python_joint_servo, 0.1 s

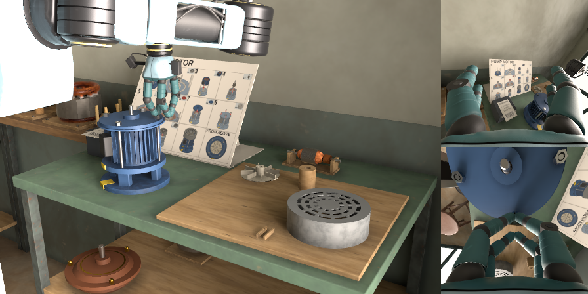R joints 80 32 -84 108 -98 92 -113, 422 -68 191, 0 1 -100, 99 15 0, 0, tips 19 -6 130, 19 7 131, -19 5 130, -19 -5 130. L joints -1 22 55 127 -81 85 -108, 412 367 404, 80 -60 -7, -55 -77 31, 112, tips 19 66 131, 19 -66 131, -19 -66 131, -19 66 131. Torso joints 773. Base. Camera -441 -784 472, 80 51 -32, 54 -84 -1
right.servo_j([1.396, 0.558, -1.473, 1.881, -1.714, 1.611, -1.980])
right.gripper.move(0.000)
right.move_thumb(0.019, -0.006, 0.130)
right.move_index(0.019, 0.007, 0.131)
right.move_middle(-0.019, 0.005, 0.130)
right.move_ring(-0.019, -0.005, 0.130)
left.servo_j([-0.021, 0.379, 0.964, 2.218, -1.420, 1.482, -1.888])
left.gripper.move(0.112)
left.move_thumb(0.019, 0.066, 0.131)
left.move_index(0.019, -0.066, 0.131)
left.move_middle(-0.019, -0.066, 0.131)
left.move_ring(-0.019, 0.066, 0.131)
torso.move(0.773)
base.move(0.000, 0.000, 0.000)

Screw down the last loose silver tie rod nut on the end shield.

right.servo_j([1.362, 0.557, -1.454, 1.914, -1.735, 1.634, -1.306])
right.move_thumb(0.019, 0.008, 0.124)
right.move_index(0.019, -0.016, 0.118)
right.move_middle(-0.019, -0.015, 0.119)
right.move_ring(-0.019, 0.015, 0.119)
left.servo_j([-0.019, 0.380, 0.962, 2.218, -1.422, 1.481, -1.886])
